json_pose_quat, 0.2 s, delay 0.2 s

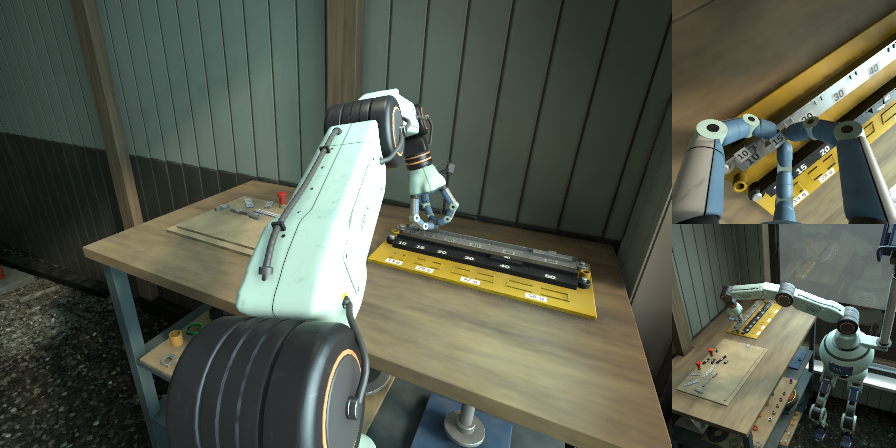R -3 -683 46, -36 0 -93, -47 87 18, 15, tips 0 -18 132, 10 6 132, -14 9 133. Base. Camera -182 171 414, 43 -81 -40, -88 -47 0
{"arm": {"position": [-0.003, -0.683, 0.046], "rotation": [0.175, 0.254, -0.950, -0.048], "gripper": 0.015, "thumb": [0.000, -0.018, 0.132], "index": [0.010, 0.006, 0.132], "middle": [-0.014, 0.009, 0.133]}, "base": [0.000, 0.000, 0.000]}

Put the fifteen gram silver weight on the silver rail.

{"arm": {"position": [-0.002, -0.683, 0.038], "rotation": [0.184, 0.241, -0.952, -0.050], "gripper": 0.000, "thumb": [0.000, -0.017, 0.132], "index": [0.009, 0.005, 0.131], "middle": [-0.011, 0.007, 0.131]}}
